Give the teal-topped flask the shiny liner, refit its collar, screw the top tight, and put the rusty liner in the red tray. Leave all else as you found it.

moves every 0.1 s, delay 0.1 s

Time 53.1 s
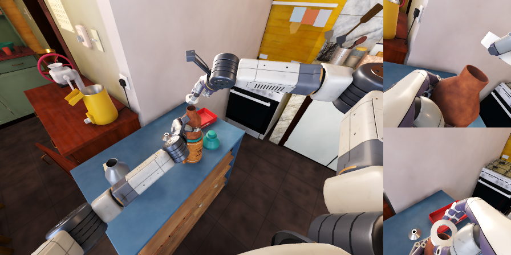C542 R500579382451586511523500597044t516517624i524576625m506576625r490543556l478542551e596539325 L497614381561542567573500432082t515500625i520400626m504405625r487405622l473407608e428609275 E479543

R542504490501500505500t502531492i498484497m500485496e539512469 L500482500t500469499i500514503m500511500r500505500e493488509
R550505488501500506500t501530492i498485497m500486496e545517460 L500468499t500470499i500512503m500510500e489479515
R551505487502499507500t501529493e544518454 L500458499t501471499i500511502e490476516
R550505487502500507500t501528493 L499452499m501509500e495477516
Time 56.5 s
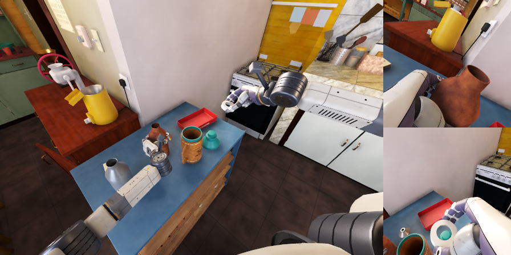C542 R535582374438577515523500597044t516516624i524575625m507576625r490543556l478542551e625551292 L453642384520542588597501477086t516502625i521398626m505405626r488405622l472405607e425616267 E479543

Lt500507499i499497499m500489500r500489500l499490495
L500499499t499508499i499496499r500490500
L498496493t499507498i500494498
L496492486500501500500t500502500i500497499m499499500
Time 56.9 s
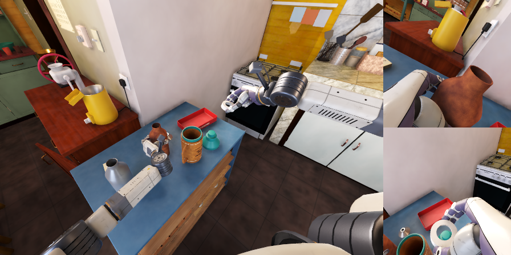C542 R535582374438577514523500597044t516516624i524575625m507576625r490543556l478542551e625551292 L453642384520542588598500478096t515511624i521397625m505395626r488395622l472397603e425616267 E479543

L493488475
L491483468e475506479
L492479466499501500500e473504479
L493473470499502501500e474500483
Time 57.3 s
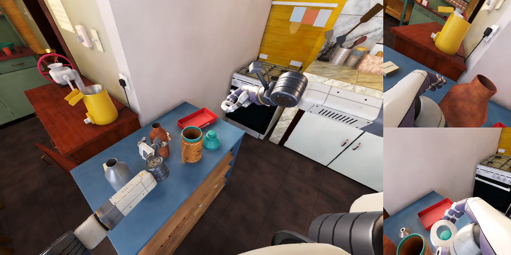C542 R535582374438577514523500597044t516516624i524575625m507576625r490543556l478542551e625551292 L451637375521543588597500477096t515512623i521394624m504394626r488393622l472396602e418619260 E479543

L494463479496505502500e474493492
L495452488494509503500e473484502
L490448489492512505500e466477504
L482454483491513506500e460474498
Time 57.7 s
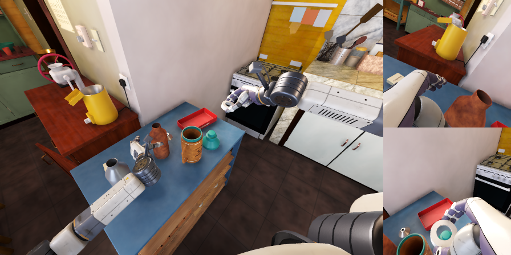C542 R535582374438577514523500597044t516516624i524575625m507576625r490543556l478542551e625551292 L448621365527549583595501469096t515512623i521394624m504394626r488393622l472396602e404614257 E479543

L473470472490514505500e454476483
L466485464491513505500e451478469
L463495460492512505500e451477460
L461497460492511505500e453473455
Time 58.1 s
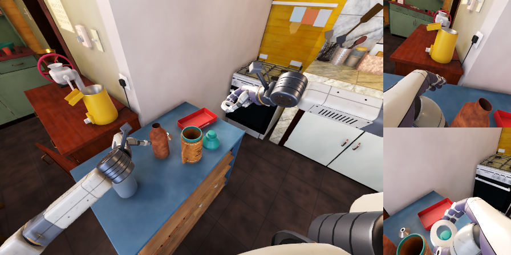C542 R535582374438577514523500597044t516516624i524575625m507576625r490543556l478542551e625551292 L438611352536561570588503452096t516512623i521394624m504394626r488393622l472396602e385604247 E479543

L462499460491511504500e457469452
L463499460491511504500e461465450
L464499461492511504500e466462450
L467499464493510504500e473461453
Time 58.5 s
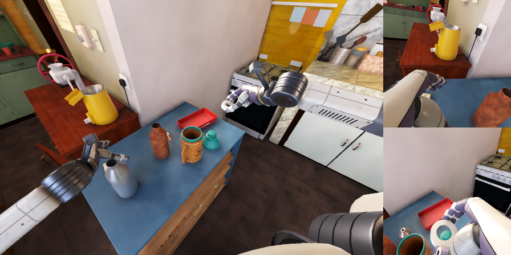C542 R535582374438577514523500597044t516516624i524575625m507576625r490543556l478542551e625551292 L423610335542571556579502439096t516512623i521394624m504394626r488393622l472396602e369591227 E479543

L474499473495508503500
L483499483496505502500
L492500492
hold
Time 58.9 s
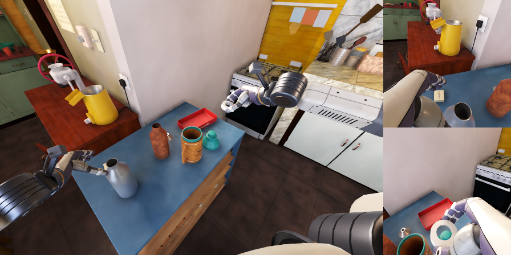C542 R535582374438577515523500597044t516516624i524575625m507576625r490543556l478542551e626551292 L413611325544576547573500431096t516512623i521394624m504394626r488393622l472396602e364581216 E479543

hold
Rt504528494m499488497
hold
L502502502t499484501i500511501m500512499r500512500l501508504
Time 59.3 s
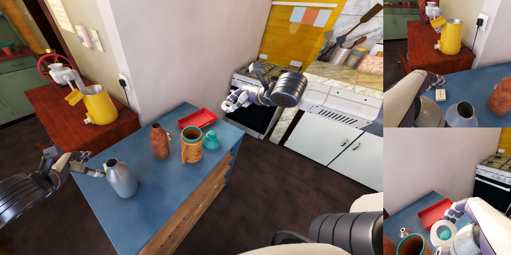C542 R535582374438577514523500597044t517516625i524576625m506576625r490543556l478542551e625551292 L413611325544577547573500431096t516512623i521394624m504394626r488393622l472396602e364581216 E479543

L505507504i500512501
Rt501527493 L508512507t500486500i500513500m500511499r500510499l501508504
L510516510t500489500i500511500m500512500r500511500l500507503
L511517511t500493500i500511500m500512500r500512500l500508503
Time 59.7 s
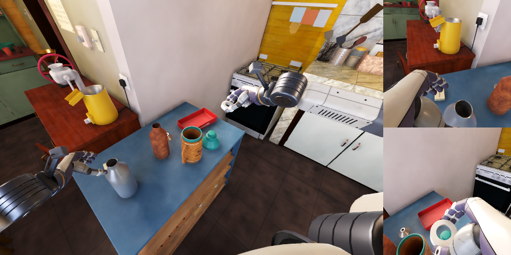C542 R535582374438577515523500597044t518516625i524576625m506576625r490543556l478542551e625551292 L415613326544577547573500431075t515497624i521407625m504406625r488405622l473404606e365583218 E479543

L511518511t500495500i500505500m500505500r500505500l500509502
L510516510i501500500r500504500
Rt500527494 L508513508t500492500i500502500m500501500l500503500
L505509505t500501500i500501500m500500501
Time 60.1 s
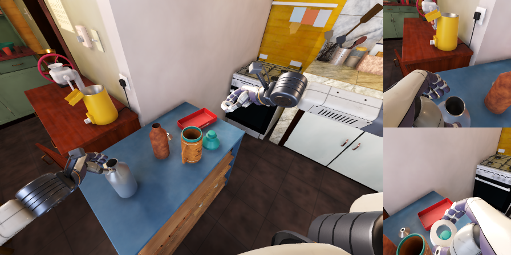C542 R535582374438577514523500597044t518517624i524576625m506576625r490543556l478542551e625551292 L420620331544577547573500431059t515489624i521416625m504415625r488415622l473415609e369591224 E479543

Lt500494500i500505500m500503500
Lt500503500i500501500m500502500
L500500500
hold
